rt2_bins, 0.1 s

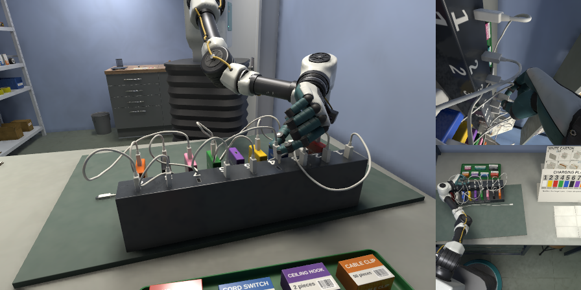R 318 -759 166, -70 -49 -52, 54 -84 8, 1, tips 15 38 123, 16 61 124, 7 45 62, -10 43 56, -22 42 51. Base. Camera 320 -1195 347, -24 89 -39, 97 25 -2

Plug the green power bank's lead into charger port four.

0 129 128 128 126 132 128 255 128 128 128 128 128 128 128 128 128 128 128 128 128 128 128 128 128 128
